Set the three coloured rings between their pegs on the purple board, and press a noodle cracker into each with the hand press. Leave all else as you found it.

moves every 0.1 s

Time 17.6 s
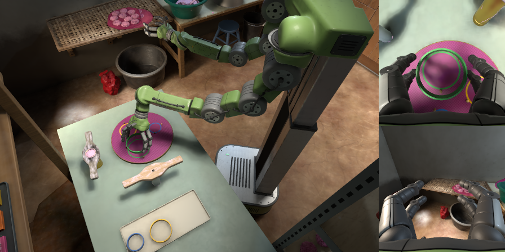C553 R444696581424500565565500576069t518457647i518543646m482542646r482458646e564696512 L436749412475587457413499550102t518559646i518441647m482439646r482561646e526691418

Lm500516502
L500503498m500517502r500482502
L499510497
L499514496500500499500
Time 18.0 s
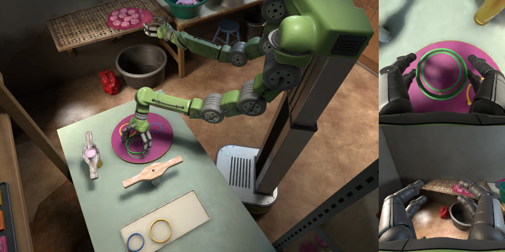C553 R444696581424500565565500576069t518457647i518543646m482542646r482458646e564696512 L435751411475587457413500550102t518559646i518441647m482439646r482561646e526691418

L500512497m500518502r500481502
L500508499
L502508500
L502508500r500480502
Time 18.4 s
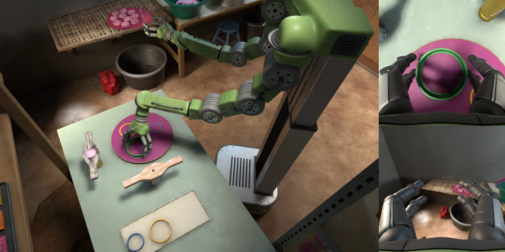C553 R444696581424500565565500576069t518457647i518543646m482542646r482458646e564696512 L435756411476587457413501550102t518559646i518441647m482439646r482561646e525691418

L502507500m500519502
L502505500t500506500i500493499m500513503r500486503
L501500500t500510501i500488500m500506505r500493505
Lt500511500i500488500m500503505r500497505
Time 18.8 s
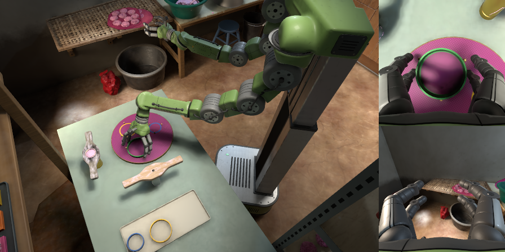C553 R444696581424500565565500576069t518457647i518543646m482542646r482458646e564696512 L435757411475587457413500550119t518567647i518432647m482437648r482561649e525691418

Lt500507500m500501504r500499504
Lm500500502r500501502
Li500499500m500498501r500503500
Lm500497500r500504499
Lm500496499r500505498
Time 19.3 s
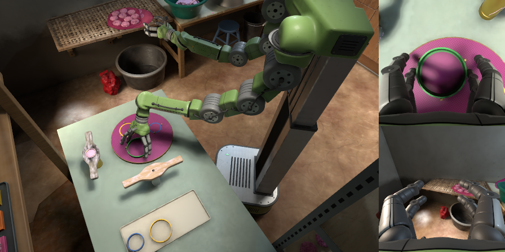C553 R444696581424500565565500576069t518457647i518543646m482542646r482458646e564696512 L435757411475587457413500550126t518572647i518427647m482434650r482565650e525691418

Lm500495498r500506498
Lm500495497r500506497
Lm500495497r500506497
Lr500505498
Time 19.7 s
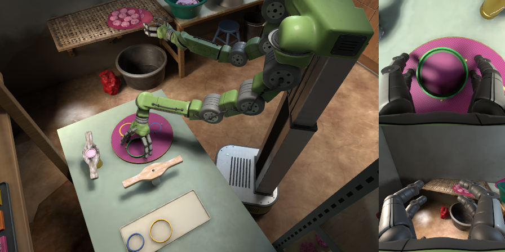C553 R444696581424500565565500576069t518457647i518543646m482542646r482458646e564696512 L435757411475587457413500550126t518572647i518427647m482429648r482572647e525691418

Lr500503499
Lr500501500
Lr500499500
L501498500
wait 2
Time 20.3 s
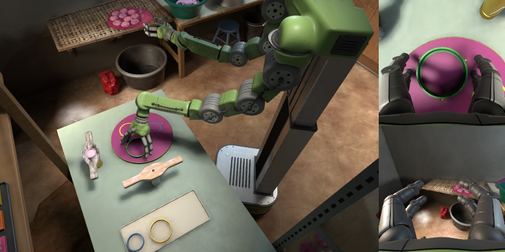C553 R444696581424500565565500576069t518457647i518543646m482542646r482458646e564696512 L435757411475587457413500550126t518572647i518427647m482427647r482573647e525691418

hold
L502492500
L502485500
L501481500
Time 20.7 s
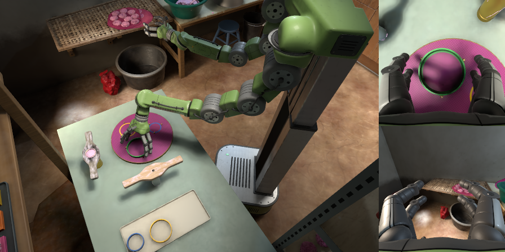C553 R444696581424500565565500576069t518457647i518543646m482542646r482458646e564696512 L436753411475587457413500550126t518572647i518427647m482427647r482573647e525691418

L502479497t500499500i500502500m500502500r500498500
L504464487499499500500t500496501i500506502m500505502r500494502
L509450476t500498500i500502500m500501500r500498500
L512443468500499500500t500498501i500503501m500503501r500497501
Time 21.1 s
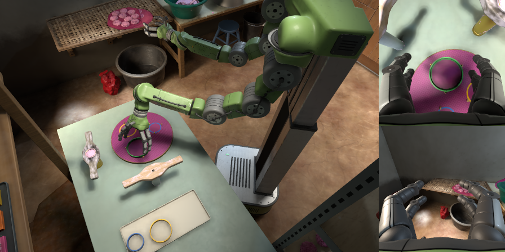C553 R444696581424500565565500576069t518457647i518543646m482542646r482458646e564696512 L438737405475586456413500550123t518569647i518431647m482430648r482569648e528691416

L514448463t500495501i500508502m500508502r500492502
L515457458500498500500t500498499i500501499m500502499r500499499
L517469453t500498500i500503500m500502500r500497500
L519481447499497499500t500501499i500497498m500496498r500504498
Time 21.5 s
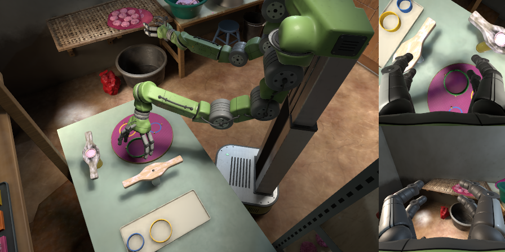C553 R444696581424500565565500576069t518457647i518543646m482542646r482458646e564696512 L444721387475587457412499548116t518567647i518435648m482434648r482565648e532690409

L520490442499497499500t500499500i500500499m500499500r500500499
L522496438t500495501i500507501m500507501r500493501
L523499436500498500500t500497499i500503499m500503499r500497499
L524499435499497500500t500498499
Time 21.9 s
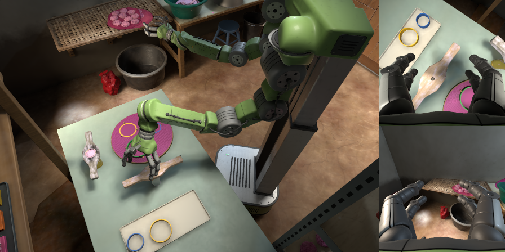C553 R444696581424500565565500576069t518457647i518543646m482542646r482458646e564696512 L453720361477587456411500545109t518563647i518438647m482438648r482562647e538691401

L523500436499497500500t500500499i500500499m500498500r500500499
L522501439499498500500t500495501i500508501m500506501r500492501
L521505441499498500500t500497500i500502500m500504499r500498500
L520512446499498500500t500497501i500505501m500504500r500495501
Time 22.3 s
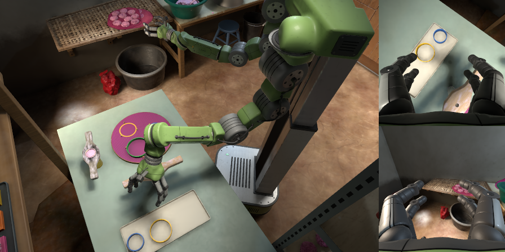C553 R444696581424500565565500576069t518457647i518543646m482542646r482458646e564696512 L462721336479587455409500542102t518560647i518442647m482441647r482558647e542693393

L518520451500498500500t500500499i500499500m500498499r500500499
L516530457500498500500t500501500i500501500m500501500
L514540462t500497500i500507500m500508500r500494500
L513547467499499500500t500499500i500499499m500501499r500501500
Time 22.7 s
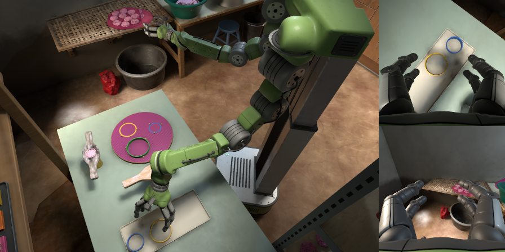C553 R444696581424500565565500576069t518457647i518543646m482542646r482458646e564696512 L468735318480587455409500540097t518559647i518445647m482444647r482555647e544695387

L511547472
L507530484499499501500m500497500
L503511496i500498500
hold
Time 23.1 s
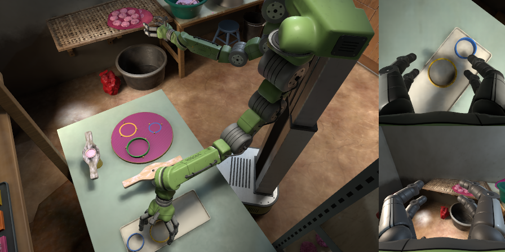C553 R444696581424500565565500576069t518457647i518543646m482542646r482458646e564696512 L470746312481587454408500539101t518559647i518442646m482442647r482558647e546698385

hold
hold
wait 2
L500500501
hold
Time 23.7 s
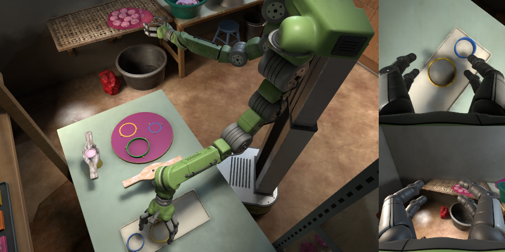C553 R444696581424500565565500576069t518457647i518543646m482542646r482458646e564696512 L470746313480586454408500539101t518559647i518441647m482442647r482558647e546698386

L501499501
hold
hold
L502513502t500499500i500501500m500501500r500499500
L502527503
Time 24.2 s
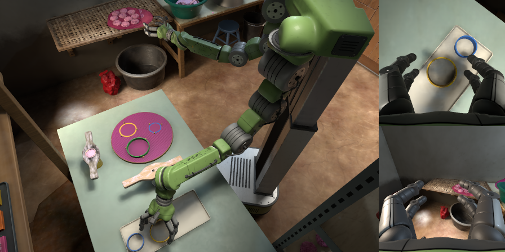C553 R444696581424500565565500576069t518457647i518543646m482542646r482458646e564696512 L470750313481587454408500539101t518558647i518442647m482442647r482558647e546698386

L502532503
L501526501t500497500i500503500m500502500r500498500
L501517501t500492500i500505500m500507500r500495500
L501508500t500491500i500505500m500504500
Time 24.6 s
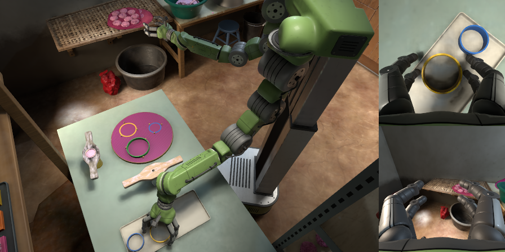C553 R444696581424500565565500576069t518457647i518543646m482542646r482458646e564696512 L470759313481586454408500539092t518553647i518445647m482446647r482555647e546700386

Lt500498500i500505500m500504500r500495500
Lt500501500i500505500m500504500r500495500
Lt500501500i500505500m500505500r500495500
Lt500498500
Lt500497500m500499500r500499500
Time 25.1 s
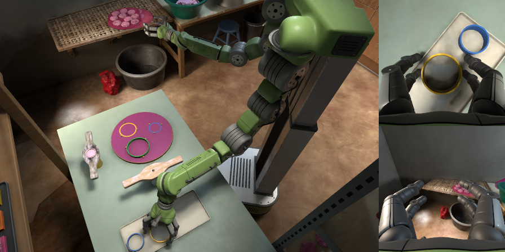C553 R444696581424500565565500576069t518457647i518543646m482542646r482458646e564696512 L470760313480586454408500539083t518551647i518451646m482449647r482552646e546700386

L501497501t500499500i500504500m500504500r500495500
L501483501t500496500i500510500m500510500r500489500
L501469500t500491500i500516499m500518500r500483500
L501473499t500490500i500516499m500520500r500481500
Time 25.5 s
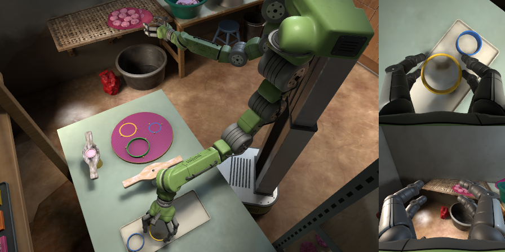C553 R444696581424500565565500576069t518457647i518543646m482542646r482458646e564696512 L470752314480586454408500540065t518544647i518463646m482450647r482550646e547699386

Lt500502500i500492500m500503500r500498500
L501498500501500500500
L500499500m500503500r500497500
Lm500504500r500495500
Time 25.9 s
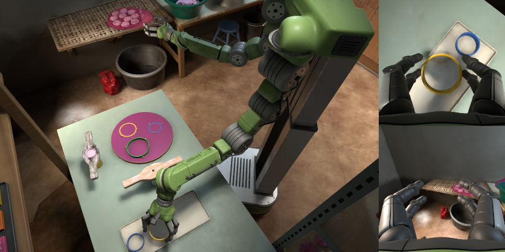C553 R444696581424500565565500576069t518457647i518543646m482542646r482458646e564696512 L470751314480587455408500540078t518547647i518453646m482449646r482551646e546699386

Lm500505500
Lr500494501
L497485510500502500500m500506500r500494501
L492464524500506500500r500493501
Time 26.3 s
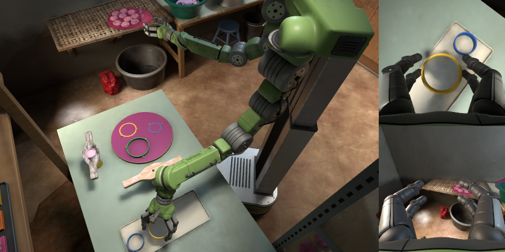C553 R444696581424500565565500576069t518457647i518543646m482542646r482458646e564696512 L469747316479587455409500541079t518548647i518453646m482449646r482551647e546699386

L487450534500509500500m500507500r500492500
L486449539500510500500
L484455542500510500500m500508500r500492500
L482464546500511500500r500491500
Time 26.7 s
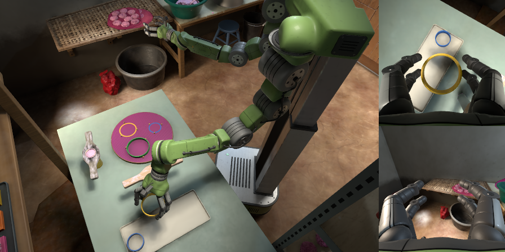C553 R444696581424500565565500576069t518457647i518543646m482542646r482458646e564696512 L463728332473586458416500554079t518548647i518452646m482449646r482550647e546696391

L480475551500513500500m500509500
L478485555500515500500
L478492557501516499500m500510500r500490500
L477496560501516500500
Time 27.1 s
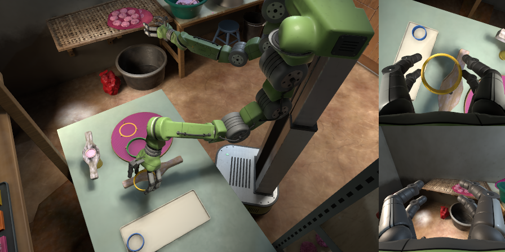C553 R444696581424500565565500576069t518457647i518543646m482542646r482458646e564696512 L453722355465587464429501570079t518548647i518452646m482449646r482550647e545695396

L476498561501516500500m500511500r500489500
L475500561500517500500
L476500560501517500500m500512500
L476500561501516500500r500488499
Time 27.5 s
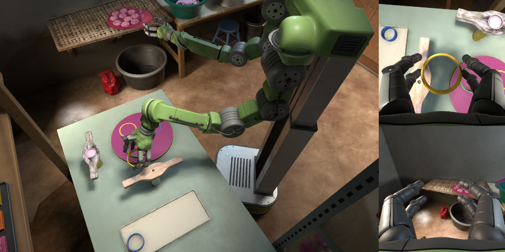C553 R444696581424500565565500576069t518457647i518543646m482542646r482458646e564696512 L442722381458587473447501585079t518548647i518452646m482450646r482550647e542694402

L476502560501516501500m500513500
L477507559501516501500r500487499
L478512556501516500500m500514500r500487500
L479516552501514500500
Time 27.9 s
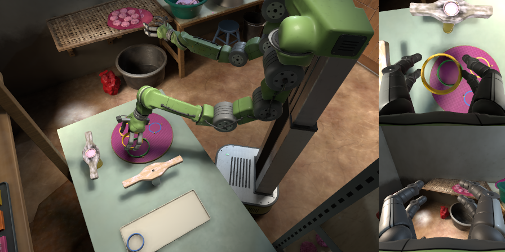C553 R444696581424500565565500576069t518457647i518543646m482542646r482458646e564696512 L432726405454587483467501595080t518548647i518452646m482450646r482550646e536692408

L480521549500513501500m500515500r500486500
L481526547500513501500
L482529546501513501500
L482531545501512501500m500516500r500485500
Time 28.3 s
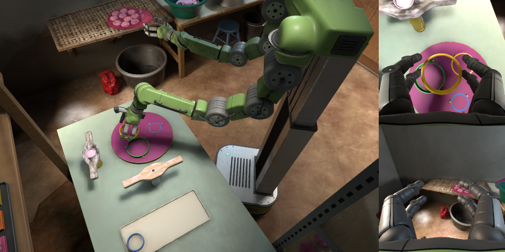C553 R444696581424500565565500576069t518457647i518543646m482542646r482458646e564696512 L423737425451587492485501599080t518548647i518452646m482450646r482550646e530691413

L482532545501512501500
L481531545501512501500m500517500
L487523533501509500500r500484500
L494511516501505500500
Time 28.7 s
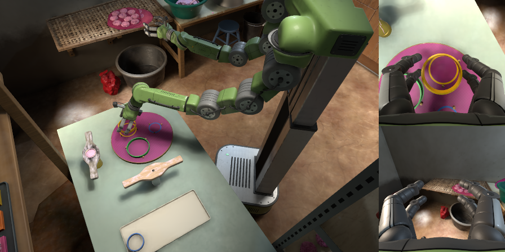C553 R444696581424500565565500576069t518457647i518543646m482542646r482458646e564696512 L417748442451587499499501600080t518548647i518452646m482450647r482550646e522688420

Lm500517500r500483500
Lr500482500
Lm500518499
hold
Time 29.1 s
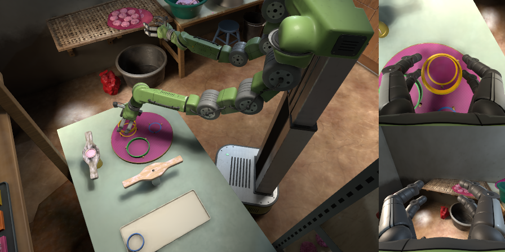C553 R444696581424500565565500576069t518457647i518543646m482542646r482458646e564696512 L417749442451587500500500600080t518548647i518452646m482450647r482550646e522688420

Lr500481500
L500499498
Lm500519499r500480500
L501499498r500480499
